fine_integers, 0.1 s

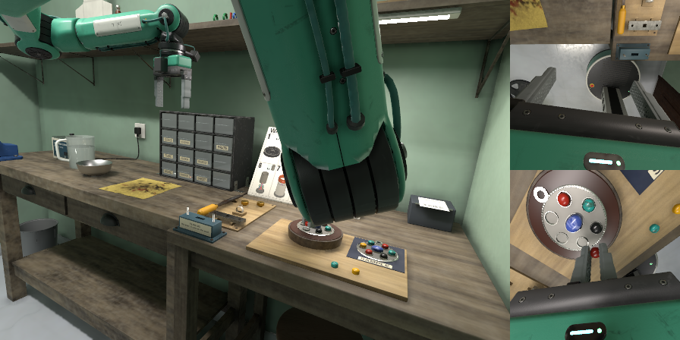R 591 -121 73, 0 0 -100, -45 -89 0, 13. L 477 278 328, 0 0 -100, 0 -100 0, 110. Base. Camera 5 -398 318, 77 60 -20, 62 -78 7
59069,-12129,7283,30534,-7285,-31,1270,47704,27825,32823,31403,-7,-34,11000,0,0,0

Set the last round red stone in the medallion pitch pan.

60717,-10913,7256,30365,-7996,75,0,47721,27867,32804,31399,-8,-22,11000,0,7,1
